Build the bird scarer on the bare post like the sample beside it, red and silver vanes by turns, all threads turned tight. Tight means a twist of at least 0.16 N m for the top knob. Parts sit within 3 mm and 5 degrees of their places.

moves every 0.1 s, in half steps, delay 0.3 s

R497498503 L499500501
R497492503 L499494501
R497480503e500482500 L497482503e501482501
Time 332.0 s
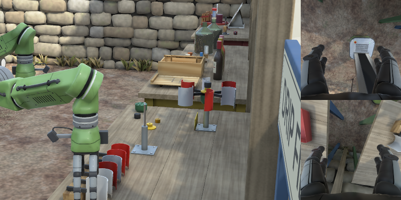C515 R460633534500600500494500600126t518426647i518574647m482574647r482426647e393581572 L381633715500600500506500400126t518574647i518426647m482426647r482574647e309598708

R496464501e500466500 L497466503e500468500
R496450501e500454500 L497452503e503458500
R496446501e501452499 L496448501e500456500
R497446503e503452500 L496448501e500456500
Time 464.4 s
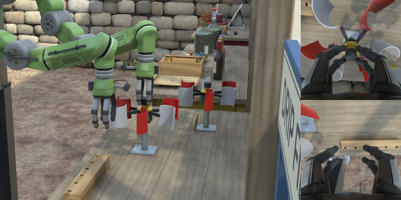C515 R461632653500600500481500402060t518462647i518538647m482538647r482462647e387580676 L494628706499600500490500600022t518519647i518481647m482481647r482519647e434586748

L497498503500390500500t500497500i500503500m500503500r500497500
L499498501500388500500t500495500i500505500m500505500r500494500
L499498501501390499500t500495500i500505500
L499498501501390499500t500495500i500505500m500505500r500494500
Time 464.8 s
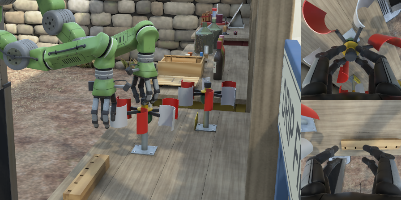C515 R461632653500600500481500402060t518462647i518538647m482538647r482462647e387580676 L494628706499600500420499561020t518518647i518482647m482482647r482518647e434588748

L497498503500396500500t500495500i500505500m500505500r500494500
L497498503500434500500t500495500i500505500m500505500r500499500
L499498501500476500500t500495500i500505500m500501500
Lt500496498i500506497m500506497r500493497
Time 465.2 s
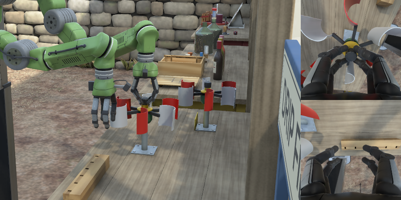C515 R461632653500600500481500402060t518462647i518538647m482538647r482462647e387580676 L494628706499600500401499485008t518512647i518488647m482487647r482512647e434589748

Lt500490495i500514493m500515493r500483493
L497498503500508500500t500485491i500522487m500523488r500476487
L499498501500546500500t500483492i500524488m500524488r500474487
L499496501499588499500t499490495i500516492m500515493r500483492
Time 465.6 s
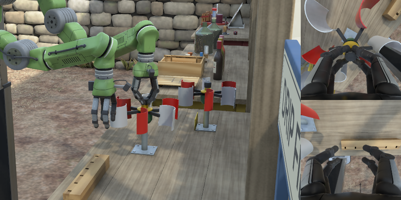C515 R461632653500600500481500402060t518462647i518538647m482538647r482462647e387580676 L494628706499600500403499474002t519509646i518491646m482490646r482509646e434589748

L499496501497608500500i500516493m500515493r500482492
L499496501499610501500t499490495i500519491m500517492r500479490
L497496503500610500500t499488494i500521489m500520490r500477488
L497496503499610499500t499487493i500523488m500521489r500476487
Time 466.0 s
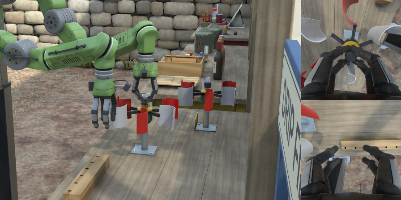C515 R461632653500600500481500402060t518462647i518538647m482538647r482462647e387580676 L494628706499600500404499527000t520505645i518492646m482493645r482508646e434588748

L499496501497612500500
L499496501499612501500
L497496503499610499500
L497496503499610499500
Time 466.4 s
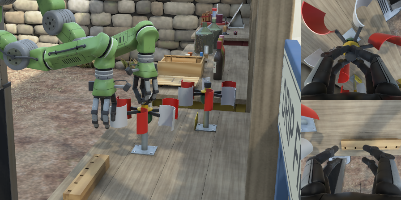C515 R461632653500600500481500402060t518462647i518538647m482538647r482462647e387580676 L494628706499600500454499589000t520505645i518492646m482493645r482508646e434587748

L497496503499610501500
L499496501499610501500
L497496503497612500500
L497496503499612499500
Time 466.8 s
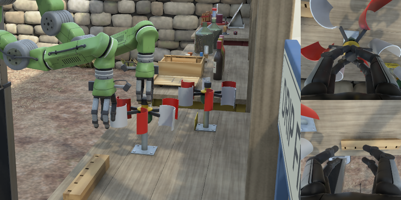C515 R461632653500600500481500402060t518462647i518538647m482538647r482462647e387580676 L494628706499600500534500594000t520505645i518492646m482493645r482508646e433585748

L499496501500610500500
L499496501500610500500
L499496501499612499500
L499496501497612500500
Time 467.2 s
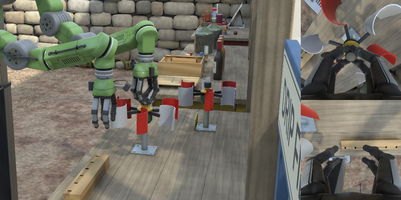C515 R461632653500600500481500402060t518462647i518538647m482538647r482462647e387580676 L494628706499600500592501539000t520504645i518492646m482494645r482508646e433583749

L500496503499610501500
L499496501500610500500
L499496501499610499500
L499496501499610499500
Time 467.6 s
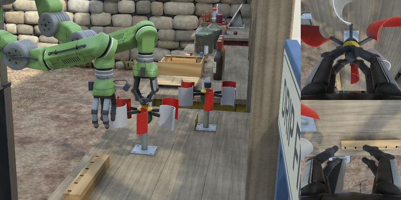C515 R461632653500600500481500402060t518462647i518538647m482538647r482462647e388580676 L494628706498600500591501459000t520504644i518492646m482493645r482508646e432580749

L499496501499610499500
L499496501500612500500
L499496501499612501500
L499496501497610500500i500522488
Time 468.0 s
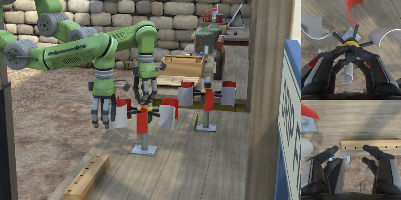C515 R461632653500600500481500402060t518462647i518538647m482538647r482462647e388580676 L494628706499600500533500406000t520504644i518492646m482493645r482508646e432578749

L499496501497610500500t499496497i500513492m500511493r500486492
L499496501500604500500t499510500i500496498m500495499r500504498
L499496501500566500500t499520502i500484501m500483502r500516501
L497496500500516500500t499520503i500481502m500481502r500518501
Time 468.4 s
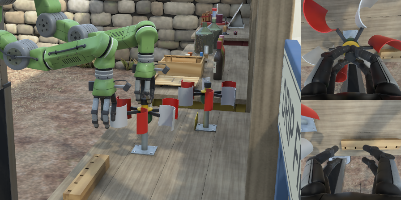C515 R461632653500600500481500402060t518462647i518538647m482538647r482462647e388580676 L494628706499600500453499412000t520505645i518492646m482493645r482508646e431574750

Re503502500 L494498503500458500500t499515502i500483502m500481502r500517501e499488501
L493500504500412500500t499505500i500493500m500492500r500507500
L491500503500392500500t499500500i500499500m500499500r500501500
L492500500500388500500t500498500
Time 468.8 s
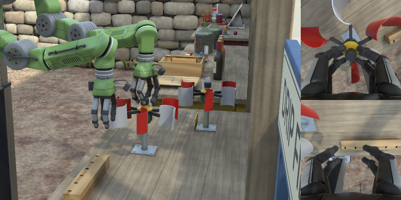C515 R461632653500600500481500402060t518462647i518538647m482538647r482462647e387580676 L494628706499600500440500420034t519526647i518476647m482475647r482525647e431572749

L492500497501388499500
L493498496503388500500
L496498493501388501500
L500498492500388500500
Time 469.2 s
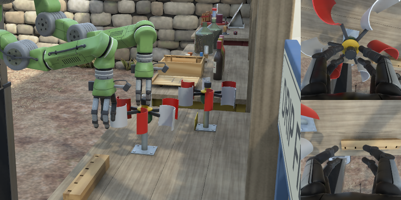C515 R461632653500600500481500402060t518462647i518538647m482538647r482462647e388580676 L493628705499600500517500401035t518525647i518474647m482474647r482526647e430575750

L502500493500390500500
L503498492500390500500
L507498493501388499500
L511500495503388500500
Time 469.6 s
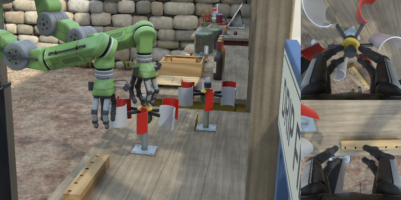C515 R461632653500600500481500402060t518462647i518538647m482538647r482462647e388580676 L493628703499600500584501446035t518525647i518475647m482474647r482526647e431578748

L511500497500388500500
L514498500500390500500t500497500i500503500m500503500r500497500
L513498507500390500500t500495500i500505500m500505500r500495500
L512496513500388500500t500495500i500505500m500505500r500495500
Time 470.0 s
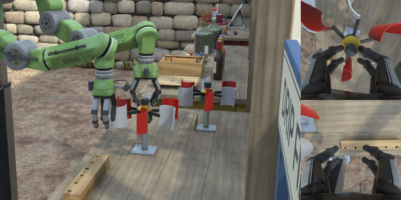C515 R461632653500600500481500402060t518462647i518538647m482538647r482462647e388580676 L495628702499600500597501525035t518525647i518475647m482474647r482526647e434579746

L508498517500388500500t500498500i500505500m500505500r500495500
L505498517501396499500t500500499i500501500m500505500r500495500
L500500511501434499500t500501500m500505500r500495500
L499498504500476500500m500505500r500495500
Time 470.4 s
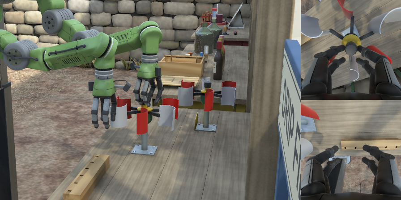C515 R461632653500600500481500402060t518462647i518538647m482538647r482462647e387580676 L498628704499600500547501588027t518521647i518478647m482480647r482521647e436581747

Lm500505500r500495500
Lm500505500r500495500
Lm500505500r500495500
Lm500505500r500495500
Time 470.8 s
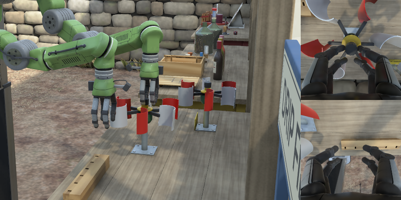C515 R461632653500600500481500402060t518462647i518538647m482538647r482462647e388580676 L498628705499600500520500598028t518523647i518478647m482485647r482515647e436582747

Lm500505500r500495500
Lm500505500r500495500
Lt500498500i500501500m500503500r500497500
Lt500489496i500516494m500513493r500487493
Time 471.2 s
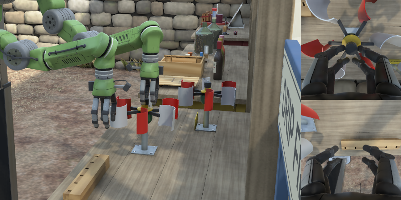C515 R461632653500600500481500402060t518462647i518538647m482538647r482462647e388580676 L498628705499600500520500598028t518523647i518478647m482491647r482509647e436582747

Lt500477490i500531485m500527482r500473482
Lt500468484i500543474m500539470r500462470
L499498501500504500500t500469483i500543474m500538470r500462470
L497498497500528500500
L494498494500554500500r500463471
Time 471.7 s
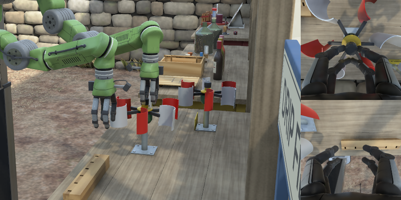C515 R461632653500600500481500402060t518462647i518538647m482538647r482462647e388580676 L498628705499600500520500598023t518520646i518481646m482495645r482505645e436582747

L493498493500568500500t500470484
L493498493500570500500
L492496494499568501500
L490496496497568500500
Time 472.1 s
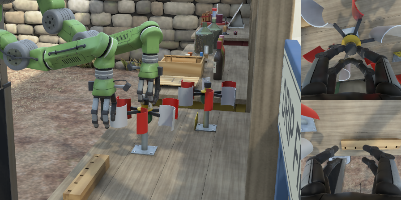C515 R461632653500600500481500402060t518462647i518538647m482538647r482462647e388580676 L498629703499600500551500586022t518519646i518481646m482495645r482505645e436581746

L490498496499570499500
L489496497500570500500
L487496498500568500500
L487498498500568500500
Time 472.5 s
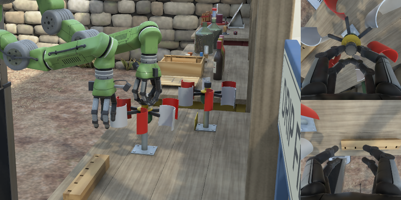C515 R461632653500600500481500402060t518462647i518538647m482538647r482462647e388580676 L496629702499600500587501550022t518519646i518481646m482495645r482505645e435580746

L487496501500570500500
L487496501499570499500
L487496504497568500500
L487496504500568500500
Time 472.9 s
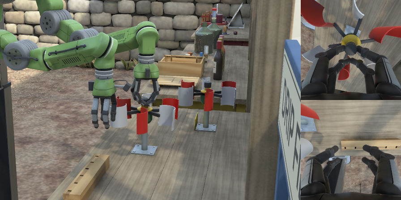C515 R461632653500600500481500402060t518462647i518538647m482538647r482462647e388580676 L494628701499600500600501501022t518519646i518481646m482495645r482505645e433579746

L489498505500570500500
L489496508500570500500
L489496508500568500500
L491498508500568500500
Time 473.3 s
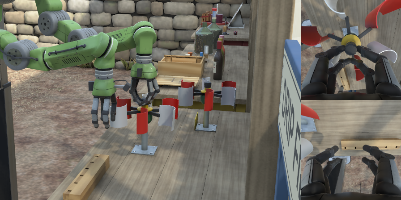C515 R461632653500600500481500402060t518462647i518538647m482538647r482462647e388580676 L492628702499600500587501451022t518519646i518481646m482495645r482505645e431579747

L491496511500570500500
L491496511499570499500
L494498511499570499500
L496496513500568500500
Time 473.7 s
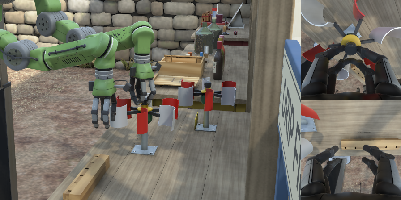C515 R461632653500600500481500402060t518462647i518538647m482538647r482462647e388580676 L490628703499600500552501415022t518519646i518481646m482495645r482505645e429578749

L497496511500558500500
L498496510500546500500
L497498508500542500500
L497498508500540500500
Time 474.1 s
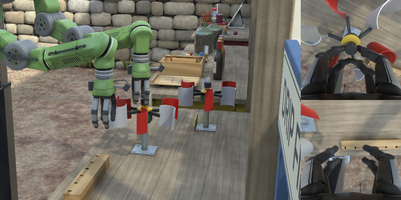C515 R461632653500600500481500402060t518462647i518538647m482538647r482462647e388580676 L490628705499600500507500400022t520519646i518481646m482495645r482505645e428577750

L496498507497540500500
L493498507499538501500
L491498506500526500500
hold
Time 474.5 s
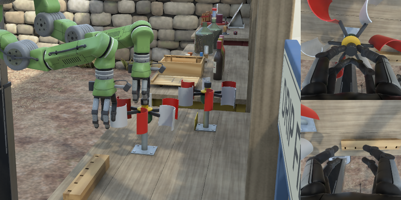C515 R461632653500600500481500402060t518462647i518538647m482538647r482462647e387580676 L491628707499600500479500402021t520519646i518482646m482495645r482505645e428576751

Li501542474
Li502542474
Lt498477490i501533483m500530480r500470480
Lt499492497i501512496m500511495r500489495
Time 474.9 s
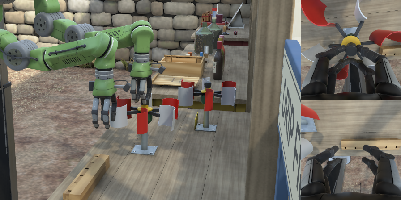C515 R461632653500600500481500402060t518462647i518538647m482538647r482462647e387580676 L491628707500600501469500405021t521519646i518482646m482495645r482505645e428575751

Lt500501500i500500501m500499500r500501500
Lt500501500i500499500
L494500503499502501500t500501500i500499500m500499500r500501500
Lt500502499i500499499m500499499r500501499
Lt499506500i500496499m500493500r500507500
L499500501t498512501i500489500m500482501r500518501
Lt498509501i500489500m500481501r500519501
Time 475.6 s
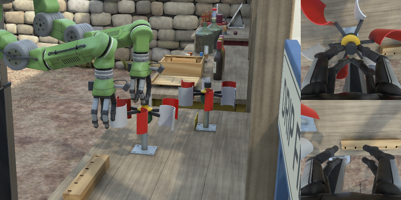C515 R461632653500600500481500402060t518462647i518538647m482538647r482462647e387580676 L490628707499600500468500405027t521522646i518478647m482493646r482507646e428575751

Lt499504501i500494501m500485501r500515501
Lt499498500i500501500
Lt499497500
L499494501t499502500i500498500m500494500r500506500
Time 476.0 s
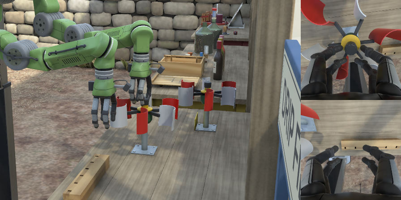C515 R461632653500600500481500402060t518462647i518538647m482538647r482462647e388580676 L490628707499600500468500405047t519532647i518469646m482477646r482523646e428575751

L499478501t500503500m500495500r500505500
L499458504t500502500i500498500m500497500r500503500
L495448521500492500500t500506500i500494500m500494500r500506500
L494450542500484500500t500510500i500489500m500489500r500511500
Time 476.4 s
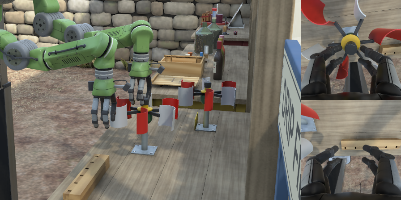C515 R461632653500600500481500402060t518462647i518538647m482538647r482462647e388580676 L490627707499600500468500405046t518531647i518469646m482470647r482530646e428574751

L490474571500472500500
L488502595501464501500
L487518604501460501500t500502500
L487520604500460500500
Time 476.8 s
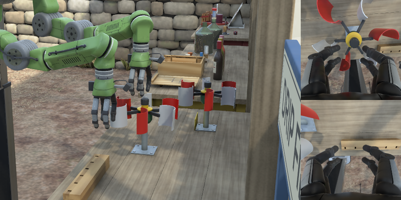C515 R461632653500600500481500402060t518462647i518538647m482538647r482462647e388580676 L489617713500600499475499403062t518539647i518461647m482461647r482539647e425572756

L487520604503458500500
L487518602503458500500
L487518602501458501500
L487520602501460501500
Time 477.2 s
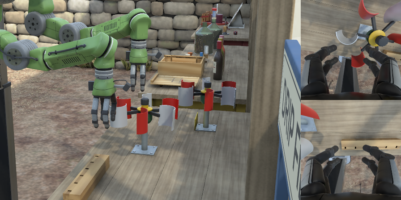C515 R461632653500600500481500402060t518462647i518538647m482538647r482462647e388580676 L487621735500600499505499400069t518543647i518457646m482457647r482543646e417577767

L488522597503462500500
L489524586503462500500
Re501502499 L491530556500468500500e483512514
L495534527501478499500
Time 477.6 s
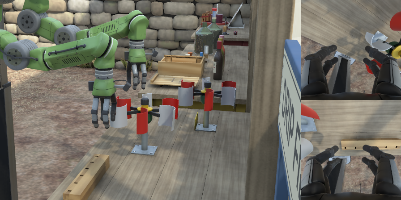C515 R461632653500600500481500402060t518462647i518538647m482538647r482462647e388580676 L484625756499600499534499406070t518543647i518457646m482457647r482543646e411581774

L497524508503490500500
hold
L499498499500500500500
L497498500
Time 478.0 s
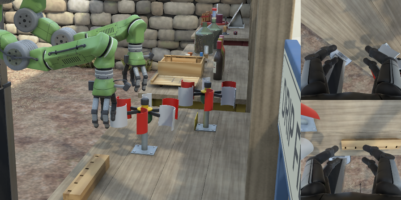C515 R461632654500600500481500402060t518462647i518538647m482538647r482462647e388581676 L483632767500600500553500415070t518543647i518457646m482457647r482543646e408584776

hold
hold
hold
hold
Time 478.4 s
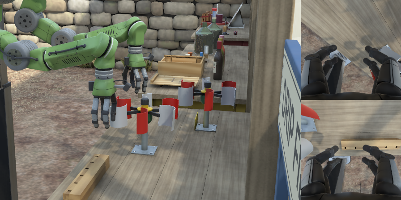C515 R461632653500600500481500402060t518462647i518538647m482538647r482462647e388581676 L483632766500600500553500415070t518543647i518457646m482457647r482543646e408584776

hold
hold
hold
hold
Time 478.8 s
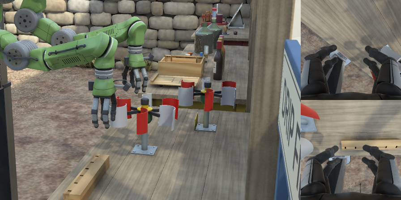C515 R461632653500600500481500402060t518462647i518538647m482538647r482462647e388581676 L483632767500600500553500415070t518543647i518457646m482457647r482543646e408584776

hold
hold
hold
hold
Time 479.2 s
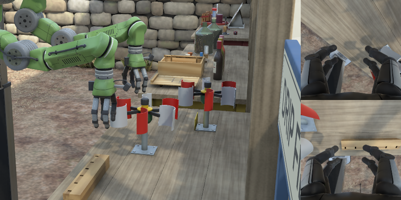C515 R461632653500600500481500402060t518462647i518538647m482538647r482462647e388581676 L483632767500600500553500415070t518543647i518457646m482457647r482543646e408584776

done
